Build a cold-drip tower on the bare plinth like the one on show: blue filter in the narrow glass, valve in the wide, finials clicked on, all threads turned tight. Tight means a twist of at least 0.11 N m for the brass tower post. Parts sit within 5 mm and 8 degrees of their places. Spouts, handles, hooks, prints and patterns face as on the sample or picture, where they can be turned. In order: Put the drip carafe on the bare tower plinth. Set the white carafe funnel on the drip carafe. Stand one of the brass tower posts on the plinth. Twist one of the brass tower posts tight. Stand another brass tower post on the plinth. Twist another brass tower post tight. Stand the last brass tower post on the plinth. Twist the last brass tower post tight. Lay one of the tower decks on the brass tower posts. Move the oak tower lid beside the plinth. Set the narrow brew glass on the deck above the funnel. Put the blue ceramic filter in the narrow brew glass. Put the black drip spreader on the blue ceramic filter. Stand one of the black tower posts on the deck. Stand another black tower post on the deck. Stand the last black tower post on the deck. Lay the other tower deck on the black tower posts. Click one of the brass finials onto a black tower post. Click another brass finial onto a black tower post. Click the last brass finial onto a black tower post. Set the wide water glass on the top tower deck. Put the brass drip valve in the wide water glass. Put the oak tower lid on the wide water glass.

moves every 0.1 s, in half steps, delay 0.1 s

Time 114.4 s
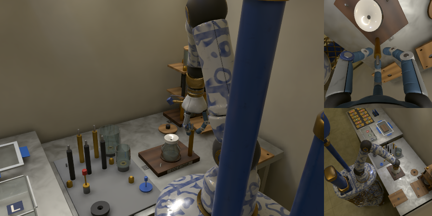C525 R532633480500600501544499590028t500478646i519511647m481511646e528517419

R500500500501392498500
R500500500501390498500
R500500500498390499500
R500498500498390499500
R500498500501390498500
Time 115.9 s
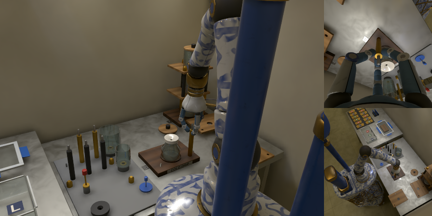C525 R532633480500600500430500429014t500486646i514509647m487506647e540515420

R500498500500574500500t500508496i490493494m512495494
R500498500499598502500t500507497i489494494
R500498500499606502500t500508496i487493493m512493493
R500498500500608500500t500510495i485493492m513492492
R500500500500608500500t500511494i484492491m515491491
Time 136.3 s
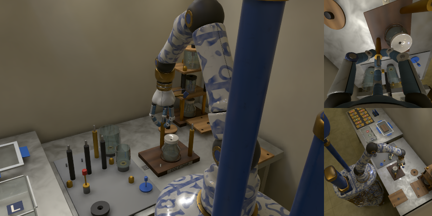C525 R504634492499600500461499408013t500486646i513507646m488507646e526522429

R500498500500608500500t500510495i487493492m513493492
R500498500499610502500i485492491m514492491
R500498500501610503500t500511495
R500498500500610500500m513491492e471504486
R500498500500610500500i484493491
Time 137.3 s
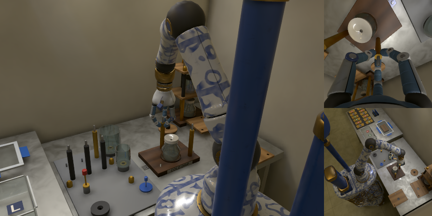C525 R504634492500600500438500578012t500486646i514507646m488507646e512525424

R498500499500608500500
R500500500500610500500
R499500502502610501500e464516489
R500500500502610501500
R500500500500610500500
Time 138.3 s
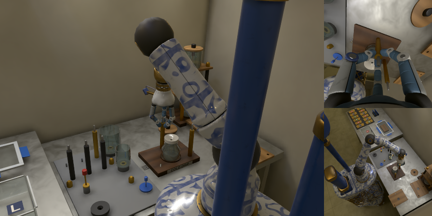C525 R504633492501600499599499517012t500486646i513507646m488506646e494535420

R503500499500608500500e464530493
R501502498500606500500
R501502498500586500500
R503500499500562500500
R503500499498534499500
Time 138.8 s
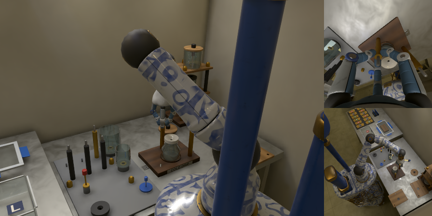C525 R504633492500600499577500437012t500486646i513507646m488506646e487541418

hold
hold
R501500498500500500500t500509495i489495494m510494494
R501500498500496500500t500503498i496498498m503498498
R503500499500476500500t500499500i501500500m499500500
R503500499501452498500t500499500i501501500m499501500
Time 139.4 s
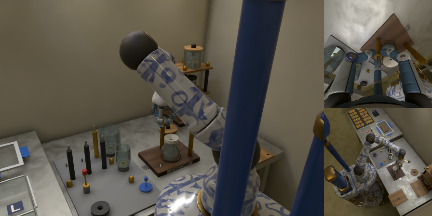C525 R504633492500600499576499435014t500485646i514507646m487506646e487541419

R501500498501424498500t500499500i502501500m499502500e517482499
R500500500500400500500t500498500i502501500m499502500
R500500500500392500500t500495500i504502500m496503500
R500498500500390500500t500494500i504502500
R500498500500390500500i503502500m496503500e530476505
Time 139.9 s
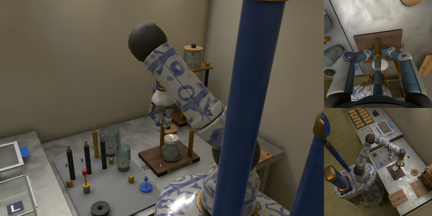C525 R504634492501600500599499512022t500481646i517509646m484508646e495534420

R499498502500390500500m498502501
R500498500501392498500
R500498500501390498500
R500498500500392500500
R500498500500390500500
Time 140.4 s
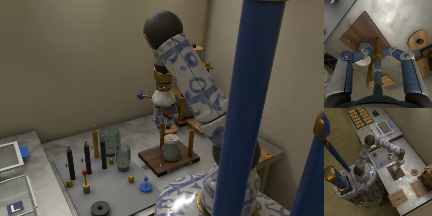C525 R504633492501600501540499592028t500477646i519511646m481511647e504528421

R502498501500390500500e531486508
R500498500499392497500
R500500500499390497500
R500498500500390500500
R502498501500392500500
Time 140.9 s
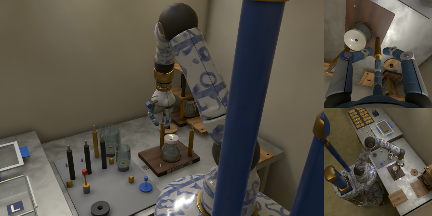C525 R504633492501600501441499581028t500477646i519511646m481511647e513524424

R500498500501392498500
R500500500499390497500
R500498500499390497500e520496510
R500498500498390499500
R500500500498390499500t500502501i499499501m503498500
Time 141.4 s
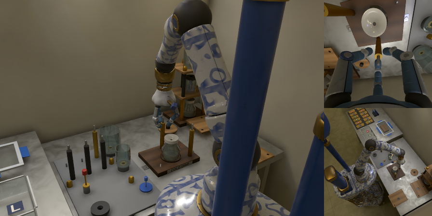C525 R504633492500600501400500491028t500477646i519511646m481511647e520523427

R502500501501390498500t500507501i494497501m505497500
R500498500501392498500t500510500
R500498500501392498500t500506500m505497500
R499500502499394497500t500502499i498499499m502499499
R500500500498412499500t500504498i493496496m506497497e510500506
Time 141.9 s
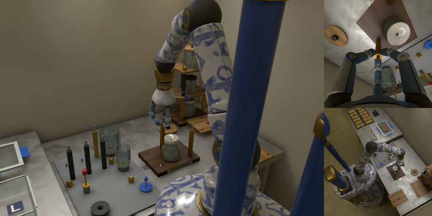C525 R504633492500600501457501410016t500485647i514509647m485508647e527522429

R500498500500442500500t500509495i487492492m512494493
R500498500500490500500t500513494i483489490m517491491
R500498500500536500500i484490491m516492491
R500498500500576500500t500511494i485490491
R502498501500600500500
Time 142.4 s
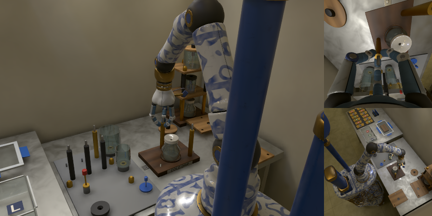C525 R504633492501600500470500405012t500487646i513508646m487507646e525522429

R500498500499608502500
R500498500501610503500
R500498500500608500500
R500498500500610500500e472506489
R500498500500610500500i483492490
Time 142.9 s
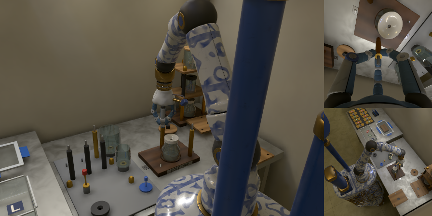C525 R504633492500600500403500475012t500487646i514507646m488507646e519523427

R500498500499610502500
R500500500499610502500
R500500500500610500500
R500500500500610500500e467508488
R500500500500610500500i483493491m513491492
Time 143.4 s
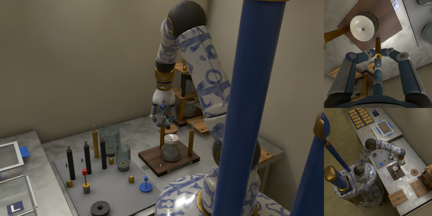C525 R504633492500600499430501571012t500486646i513507646m488507646e512525425

R500500500500610500500
R500500500500608500500
R500500500500608500500
R500500500500610500500e465518487
R500500500500610500500
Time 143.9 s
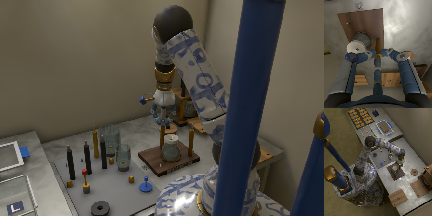C525 R504633492500600499525501597012t500486646i513507646m487506646e504528422

R500500500500610500500
R502500501500610500500
R500500500500608500500e462524490
R501502498500610500500
R503502499500610500500
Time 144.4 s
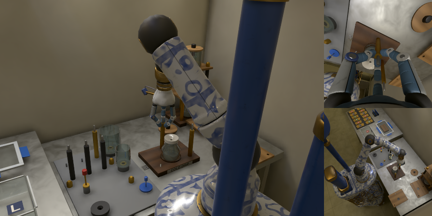C525 R504633492500600500596500527012t500486646i513507646m487506646e494534419

R503502499500608500500
R501502498501604498500e463532491
R501502498498588499500
R503502499498564499500
R503502499500532500500
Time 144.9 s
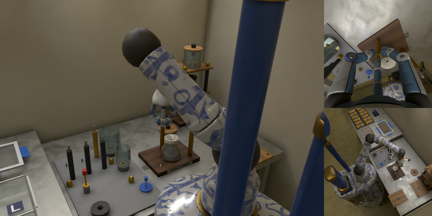C525 R504633492500600500580500440012t500486646i513507646m487506646e487541418

R501502498500510500500
hold
hold
Rt500506497i492496496m507496496
R503502499500496500500t500499500i499500500m501500500
R503502499500476500500i501500500m499500500
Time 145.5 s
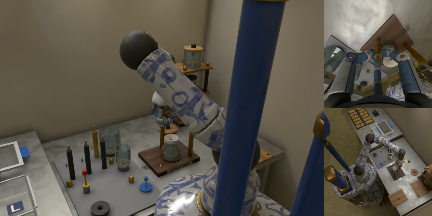C525 R504633492500600500574500433013t500485646i513507646m487506646e487541418

R501502498500452500500t500499500i501501500m499501500
R500502500500424500500t500499500i502501500m499502500e519482503
R500500500501400498500t500498500i503501500m498502500
R500498500501390498500t500494500i505503500m495504500
R500498500500392500500
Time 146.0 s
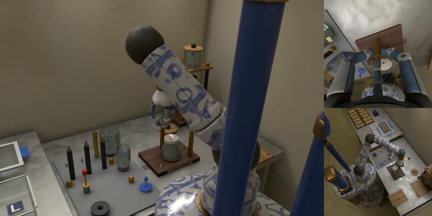C525 R504633492500600501600500491019t500482646i516509646m484507646e493536419

R502498501500390500500
R500498500500390500500m499502500e532478509
R500498500500390500500
R500500500500390500500
R502500501500392500500
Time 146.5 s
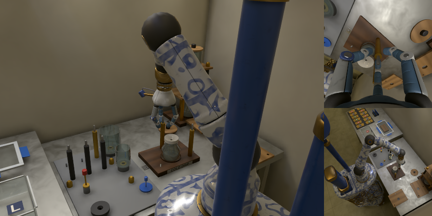C525 R504633492500600500558500582028t500477646i519511647m481511646e503529421

R500498500500392500500
R499498502500392500500e526488507
R499498502501390498500
R500500500501390498500
R500500500500390500500
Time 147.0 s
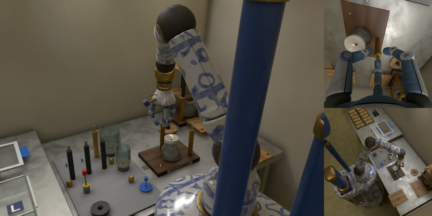C525 R504633492500600500460500592029t500477646i519511647m481511646e511525424

R500498500500390500500
R500498500500392500500
R500500500500390500500
R502500501501390498500e519494507
R500498500501392498500
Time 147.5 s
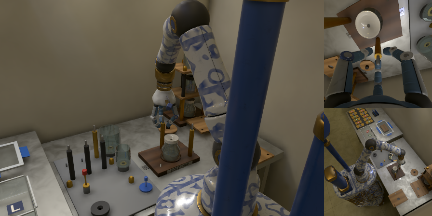C525 R504633492500600500401500511029t500477646i519511647m481511646e519523427

R498498499500392500500t500502500i498499500m501499500
R502500501500390500500t500508500i496498500m506496500
R502500501501390498500t500510500m508495500
R500500500501390498500t500504500i496497500m504498500
R498498499501396498500t500504500i496497500m504498500
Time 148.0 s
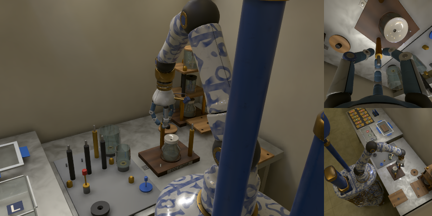C525 R504633492500600500440500420017t500485646i516509647m486508647e525522429

R500498500500414500500t500499500i496497500m500501500e512500503
R500500500500442500500t500502499i497498498m504499498
R500500500500490500500t500507497i492495495m510495495
R500500500500536500500t500511495i487492492m515492492
R500500500500574500500i487492492
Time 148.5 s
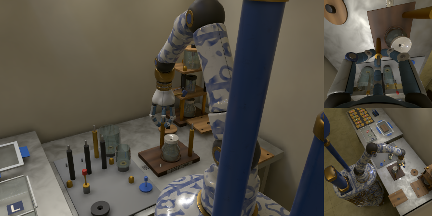C525 R504633492500600500482500402014t500486646i514508646m487507646e526522429

R500500500500598500500
R501500498499610502500t500510495i485492492m514492492
R501498498499610502500t500511494i484492491m515491491
R500500500500610500500e473504490
R500500500500610500500
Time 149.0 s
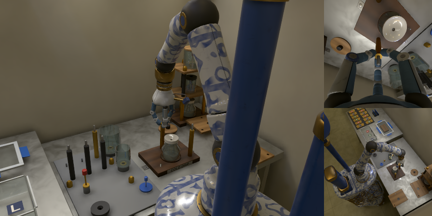C525 R504633492500600500410500456012t500487646i513507646m488507646e521523427

R500500500499610502500
R500500500499610502500
R498500499500610500500e469506489
R498500499500610500500
R499500502500610500500
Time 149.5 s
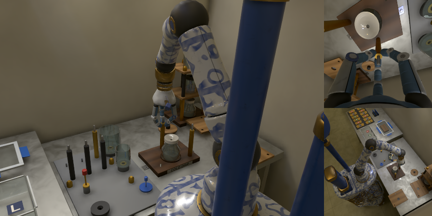C525 R504633492500600500417500555012t500487646i513507646m488506646e514525425

R500500500499608502500
R500500500500608500500e469512489
R500500500500610500500i485494491
R500500500500610500500
R500502500500610500500
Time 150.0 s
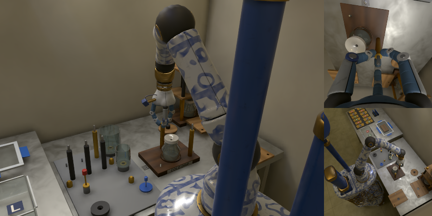C525 R504633491500600500505500600012t500487646i513507646m487506646e506528422

R499500502500610500500e463518488
R502500501500610500500
R502502501500608500500
R502502501500610500500
R502502501500610500500e462528490
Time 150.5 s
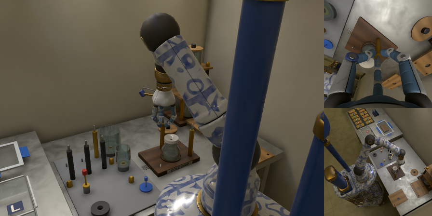C525 R504633492500600500589500547012t500487646i513507646m488506646e497533420

R503502499500610500500
R503502499501610498500
R503502499501606498500
R503502499500586500500
R503502499500562500500e479522499
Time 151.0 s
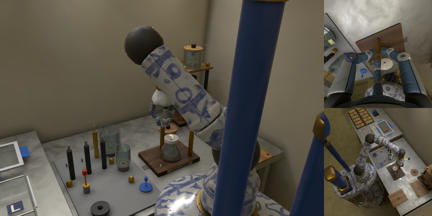C525 R504633492500600501587500450012t500487646i513507645m488506646e488540418

R503502499498532499500
Ri485494493
hold
R504502498500500500500
hold
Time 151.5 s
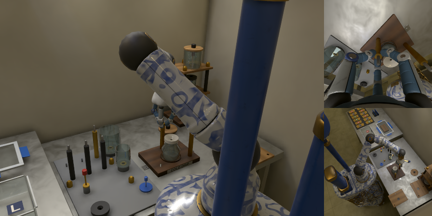C525 R504633492500600500574500433012t500487646i513507646m487506646e486542418

R500500500
hold
hold
hold
R503502499t501510495i487495493m513493492
R504502498500496500500t500504498i495498497m506497497
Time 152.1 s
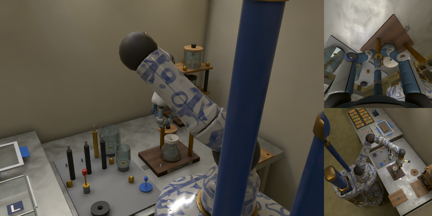C525 R504633492500600500574500433012t500487646i513508646m487506646e486542418

R504502498500478500500t500499500i501500500m500501500
R503502499500452500500t500499500i501501500m499501500
R501502498500422500500t500499500i502501500m499502500
R500500500500400500500t500499500i502501500m499502500
R500498500501392498500t500496500i504502500m496503500e529474507
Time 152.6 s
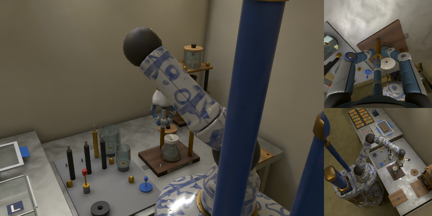C525 R504634492500600500596500471017t500484646i515509646m486507646e492537419

R500498500501392498500t500494499i504502500m496503500
R500500500500392500500t500495500m496503500
R502500501500392500500i502501501
R500498500500390500500e533480507
R500498500500390500500
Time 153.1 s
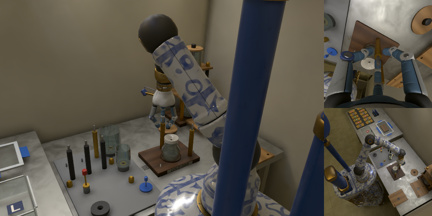C525 R504634492500600500574500567028t500478646i519511646m481510646e501530421

R500498500500390500500
R502498501500390500500
R500498500500390500500
R499498502500390500500e525488509
R500500500501392498500
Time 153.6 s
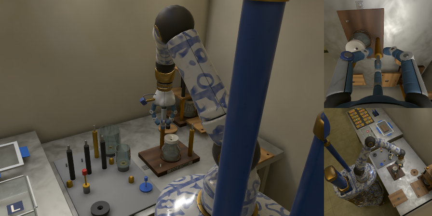C525 R504633492500600500479500598028t500478646i519511647m481511646e510526424

R500500500501390498500
R500498500500392500500
R502498501500392500500
R500500500501390498500
R500500500501390498500t500502501i497498500m502499501
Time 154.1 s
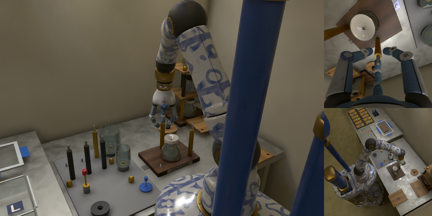C525 R504633492500600500405500533028t500478646i519511647m481511646e517523426

R500498500500390500500t500507501i495497500m507497501e519498507
R500498500500390500500t500507500m508496500
R500500500501392498500t500506500i495497500m505497500
R500500500501394498500t500502499i498499499m502499499
R500500500501414498500t500506497i492495496m507496496
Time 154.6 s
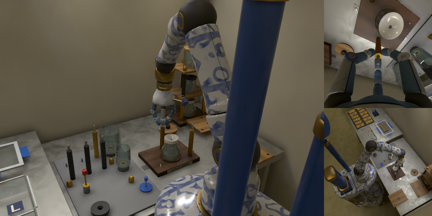C525 R504633492500600500424500435016t500485647i515509647m486507647e524523428

R500500500501442498500t500510495i487492492m514493492
R500498500500490500500t500513494i484490490m517491490
R502498501500536500500t500508496i489493494m512495494
R500498500500574500500m511495494
R500498500499598502500t500507497
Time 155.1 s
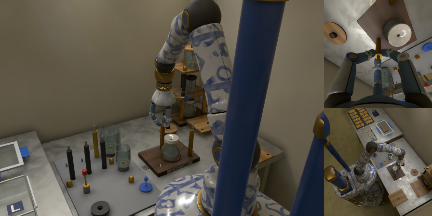C525 R504634492500600500434500425013t500487646i513508646m488507646e523523428

R500498500499608502500t500509496i487492493m512493493
R500498500500610500500t500510495i485492492m514492492e472504489
R500500500500608500500t500511494i484491490m515491491
R500500500499608502500
R500500500499608502500
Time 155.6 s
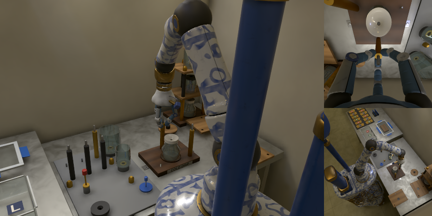C525 R504634492500600500401500516012t500486646i513507646m488506646e517524426

R500500500500608500500i484492491e470508488
R500500500500610500500
R498500499500608500500
R500500500500608500500
R500500500500608500500e467512488
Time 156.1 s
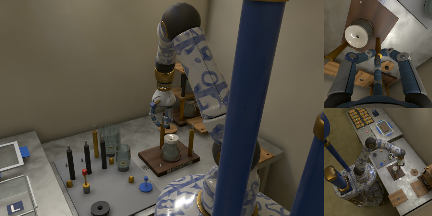C525 R504634492500600500463501593012t500486646i513507646m488506646e509526424

R500500500500608500500
R500500500500608500500
R500500500502608501500
R500502500502608501500e464520489
R500502500500608500500
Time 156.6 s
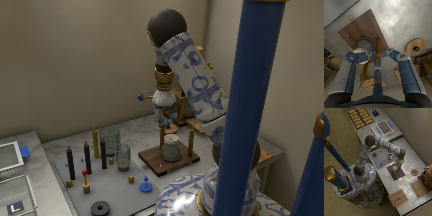C525 R504634491500600500560500580012t500486646i513507646m488506646e500531421

R500500500500604500500
R500502500500586500500
R500502500500562500500
R502502501500532500500
R502502501500510500500
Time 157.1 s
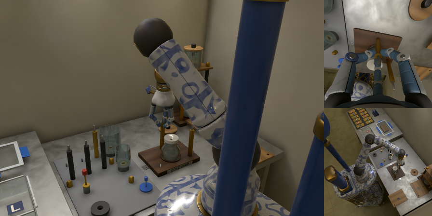C525 R504634492500600500599500515012t500486646i513507646m488506646e494535419

hold
hold
R503502499500514500500t500517491i477488485m522489486
R503502499500528500500t500521488i473485481m526487481e485512497
R502502501498532499500i473485480m526486481
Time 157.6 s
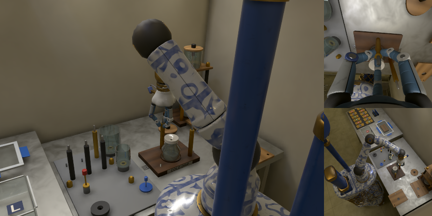C525 R504634491500600500600500505012t500486646i513507646m488506646e493536419

R502502501498532499500i472486480
R502500501500534500500
R503502499500534500500
R503502499500534500500
R502502501500534500500
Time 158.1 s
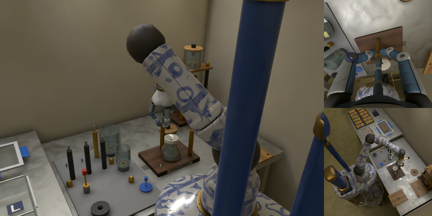C525 R504634491500600500597500474011t500487646i514505646m490508645e490538418

R502502501500534500500i470489480m523483482
R503502502498534499500
R504502500498534499500i469491480m521481482
R504502500501534498500
R504502500501536498500
